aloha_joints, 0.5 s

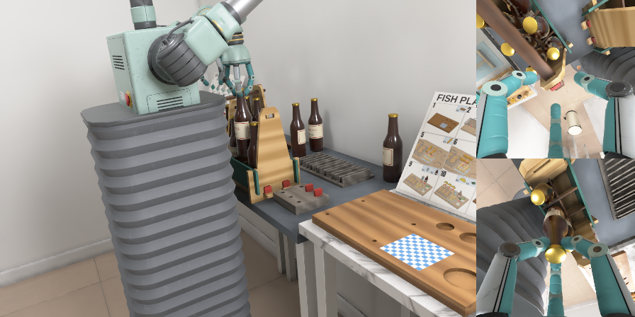R joints 125 7 -104 125 -85 76 -34, 299 20 340, 0 -1 -100, 49 -87 0, 21, tips 0 -18 146, 15 9 146, -17 10 146. L joints 105 70 -85 130 -116 124 -71, 347 319 348, 0 -3 -100, 0 -100 3, 63, tips 0 39 147, 34 -20 147, -34 -20 147. Torso joints 495. Base. Camera -257 -1132 538, 39 86 -31, 89 -44 -11
[1.839, 1.218, -1.483, 2.266, -2.027, 2.168, -1.244, 0.44, 0.000, 0.039, 0.147, 0.034, -0.020, 0.147, -0.034, -0.020, 0.147, 2.188, 0.126, -1.818, 2.179, -1.491, 1.329, -0.586, 0.15, 0.000, -0.018, 0.146, 0.015, 0.009, 0.146, -0.017, 0.010, 0.146, 0.495, 0.000, 0.000, 0.000]

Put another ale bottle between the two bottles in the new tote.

[1.839, 1.218, -1.484, 2.265, -2.027, 2.168, -1.245, 0.44, 0.000, 0.040, 0.146, 0.035, -0.020, 0.147, -0.035, -0.020, 0.147, 2.101, 0.086, -1.899, 2.211, -1.614, 1.249, -0.472, 0.13, 0.000, 0.011, 0.129, -0.019, -0.012, 0.118, 0.017, -0.010, 0.119, 0.495, 0.000, 0.000, 0.000]
